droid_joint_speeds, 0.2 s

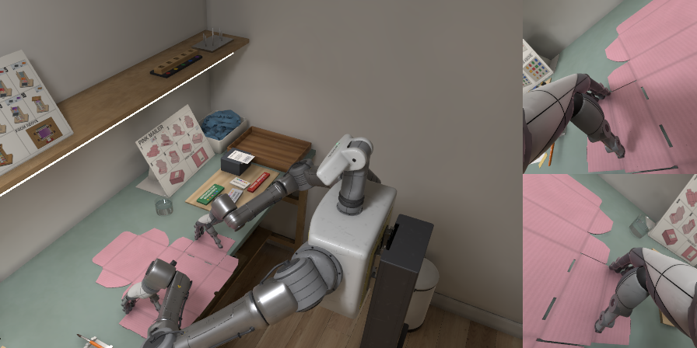R joints 45 44 -70 100 28 -73 85, 645 -191 845, -13 3 -99, 97 -22 -14, 104, tips 9 -11 133, 25 112 135, 7 114 135, -11 114 131. L joints 46 44 -71 100 28 -71 84, 650 195 846, -13 -2 -99, -97 -19 13, 104, tips 9 10 133, 25 -112 135, 6 -114 136, -11 -113 131. Torso joints 814. Base. Camera -159 971 2171, 36 -73 -58, -89 -46 2

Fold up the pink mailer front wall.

[-0.14, 0.11, -0.05, 0.43, -0.17, -0.20, 0.20, 0.00, 0.000, 0.000, 0.000, 0.000, 0.000, 0.000, 0.000, 0.000, 0.000, 0.000, 0.000, 0.000, -0.18, 0.15, -0.01, 0.47, -0.18, -0.21, 0.23, 0.00, 0.000, 0.000, 0.000, 0.000, 0.000, 0.000, 0.000, 0.005, 0.002, 0.000, 0.000, 0.000, -0.008, 0.000, 0.000, 0.00]
